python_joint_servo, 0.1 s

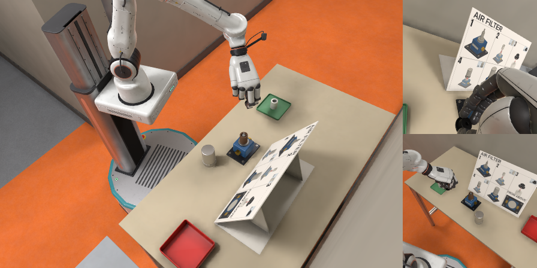R joints -22 11 116 -65 64 88, 579 68 153, 0 -2 -100, 57 -82 1, 16, tips 22 49 176, 34 87 178, 8 87 178, -15 61 79, -31 59 72. Torso joints 546. Base. Camera 809 -790 1103, -29 53 -80, 92 38 -9
arm.servo_j([-0.379, 0.187, 2.025, -1.127, 1.116, 1.539])
arm.gripper.move(0.016)
arm.move_thumb(0.022, 0.049, 0.176)
arm.move_index(0.034, 0.087, 0.178)
arm.move_middle(0.008, 0.087, 0.178)
arm.move_ring(-0.015, 0.061, 0.079)
arm.move_little(-0.031, 0.059, 0.072)
torso.move(0.546)
base.move(0.000, 0.000, 0.000)

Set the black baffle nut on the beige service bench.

arm.servo_j([-0.409, 0.304, 2.009, -1.137, 1.114, 1.696])
arm.gripper.move(0.002)
arm.move_thumb(0.023, 0.056, 0.174)
arm.move_index(0.033, 0.083, 0.177)
arm.move_middle(0.008, 0.083, 0.176)
arm.move_little(-0.030, 0.059, 0.073)
